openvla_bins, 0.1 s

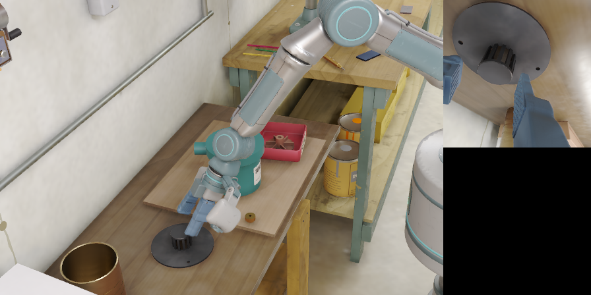R -73 200 1418, -41 84 36, 33 50 -80, 64. Base. Camera 1017, -6 -83 -55

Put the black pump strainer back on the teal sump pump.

124 134 131 128 128 128 182 128 128 128
